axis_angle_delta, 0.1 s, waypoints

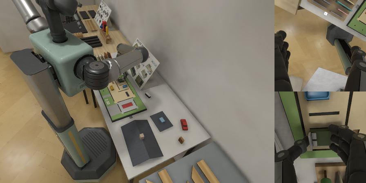R 491 41 25, 1 0 -100, -93 36 -1, 39, tips 0 -28 144, 23 25 146, 0 28 147, -23 27 146. L 363 427 425, 0 0 -100, 0 -100 0, 126, tips 0 76 145, 23 -74 147, 0 -74 147, -23 -74 147. Base. Camera -227 -714 995, 53 42 -73, 67 -74 7

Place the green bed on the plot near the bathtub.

right position: 0.0 0.0 -0.5; rotation: 0.12 -0.99 0.04 0.2; gripper: 2.5; thumb: 0.0 1.1 -0.3; index: 0.0 -0.5 -0.1; middle: 0.0 -0.9 -0.1; ring: 0.0 -0.6 -0.1
left position: 0.0 0.0 0.0; rotation: 0.74 -0.67 0.07 0.1
base: 0.0 0.0 0.0
